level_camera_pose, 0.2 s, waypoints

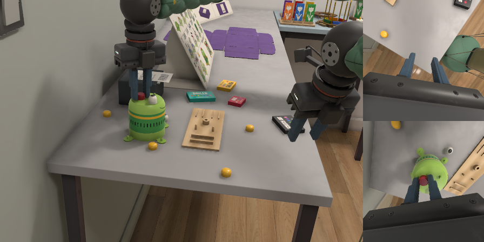R -83 366 870, 0 100 0, 87 0 50, 21. L 258 357 677, -8 93 37, 98 -1 22, 38. Camera 474, 2 45 89, 100 -4 0
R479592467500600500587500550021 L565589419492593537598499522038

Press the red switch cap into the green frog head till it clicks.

R479592467500600500587500550036 L564589419492593537598500522038
